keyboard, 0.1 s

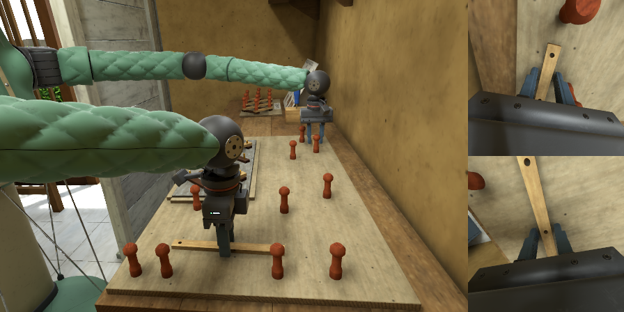R -39 358 439, 0 100 0, 17 0 99, 30. L 280 359 997, 0 100 0, -99 0 15, 30. Camera 387, -3 37 93, 100 7 0

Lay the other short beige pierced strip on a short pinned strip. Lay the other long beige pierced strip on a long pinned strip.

R> x30 L> x27
